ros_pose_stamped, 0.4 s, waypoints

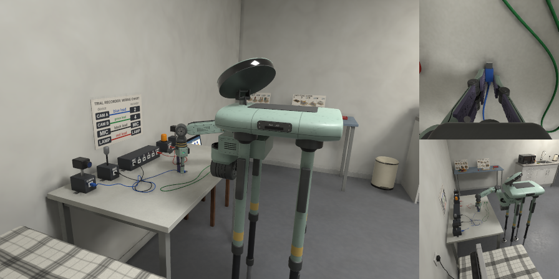R 571 -194 21, 0 0 -100, -76 65 0, 15. Base. Camera -160 1100 598, 38 -89 -25, -92 -40 2
pose: {position: {x: 0.5707, y: -0.1941, z: 0.0213}, orientation: {x: -0.416, y: 0.909, z: 0.001, w: 0.002}}
gripper: {position: 0.0152}
base: {forward: 0.0000, left: 0.0000, turn_left: 0.000}

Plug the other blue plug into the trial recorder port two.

pose: {position: {x: 0.5722, y: -0.1939, z: 0.0278}, orientation: {x: -0.424, y: 0.906, z: 0.001, w: 0.003}}
gripper: {position: 0.0077}
base: {forward: 0.0002, left: 0.0000, turn_left: 0.000}
